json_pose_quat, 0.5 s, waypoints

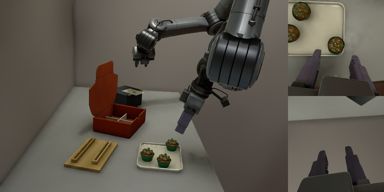R 500 -305 194, 33 -71 -62, 89 46 -6, 34. L 212 115 96, 34 3 -94, 9 -100 0, 54. Base. Camera 71 1015 475, 28 -91 -30, -95 -31 6
{"right": {"position": [0.500, -0.305, 0.194], "rotation": [0.355, 0.456, 0.777, -0.249], "gripper": 0.034}, "left": {"position": [0.212, 0.115, 0.096], "rotation": [0.009, -0.984, -0.043, -0.173], "gripper": 0.054}, "base": [0.000, 0.000, 0.000]}

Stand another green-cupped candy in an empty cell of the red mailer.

{"left": {"position": [0.233, 0.116, 0.039]}}
